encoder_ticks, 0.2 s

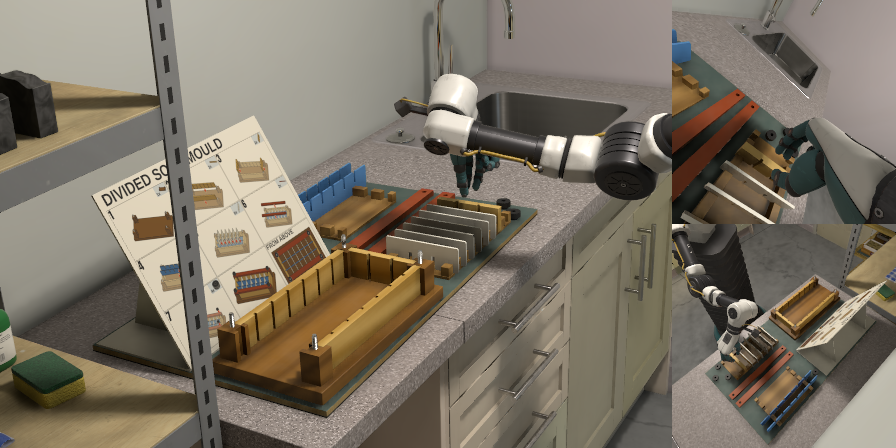R joints 32 38 64 -6 -103 90, 413 -633 98, 0 0 -100, -41 -91 0, 21, tips 15 28 124, 24 64 126, 6 64 125, -10 40 66, -21 39 60. Torso joints 451. Base. Camera 520 1212 815, 7 -92 -39, -100 -5 -6
2414,2477,2776,1976,871,3076,21,15,28,124,24,64,126,6,64,125,-10,40,66,-21,39,60,451,0,0,2048

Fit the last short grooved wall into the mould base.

2429,2469,2742,1966,872,3101,21,15,29,124,24,64,125,6,64,125,-10,40,66,-21,39,60,451,0,0,2048
